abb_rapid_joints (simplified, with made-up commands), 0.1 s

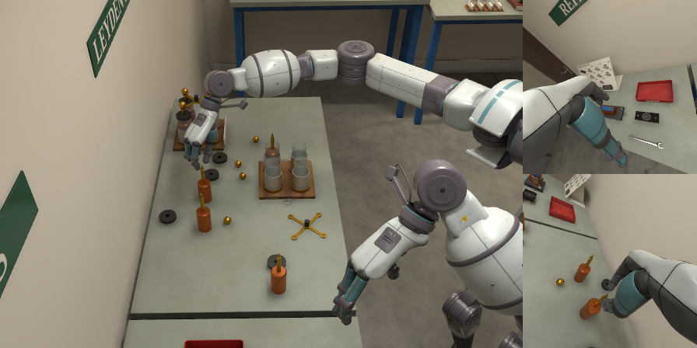R joints 105 87 -75 67 117 -57 -45, 664 -817 164, 7 2 -100, 96 27 8, 9, tips 22 37 153, 23 79 155, 9 54 93. L joints 112 16 -49 97 46 -113 55, 777 -31 402, 0 0 -100, -100 0 0, 119, tips 22 14 152, 30 -130 154, 6 -130 154. Torso joints 393. Base. Camera 1322 351 1243, -46 -60 -65, -79 62 -1
T_ROB_R: MoveAbsJ [104.8,86.9,-75.4,66.9,117.3,-56.6,-44.9], v10, fine, tool0;
T_ROB_R: g_MoveTo 9.2;
T_ROB_R: Set_thumb [21.5,37.2,152.8];
T_ROB_R: Set_index [23.4,79.4,155.0];
T_ROB_R: Set_middle [8.6,54.3,93.2];
T_ROB_L: MoveAbsJ [112.1,16.1,-49.3,97.1,46.1,-113.1,55.4], v10, fine, tool0;
T_ROB_L: g_MoveTo 119.0;
T_ROB_L: Set_thumb [21.5,13.6,151.9];
T_ROB_L: Set_index [29.9,-129.6,153.6];
T_ROB_L: Set_middle [5.8,-130.2,154.5];
Set_torso [393.1];
Set_base [0.0,0.0,0.0];

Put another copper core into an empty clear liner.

T_ROB_R: MoveAbsJ [102.6,86.8,-76.0,66.8,119.2,-54.2,-46.5], v150, fine, tool0;
T_ROB_R: g_MoveTo 9.1;
T_ROB_R: Set_thumb [21.7,37.3,152.9];
T_ROB_R: Set_index [23.3,79.4,154.9];
T_ROB_R: Set_middle [8.5,54.1,92.3];
Set_base [0.0,-0.2,0.0];
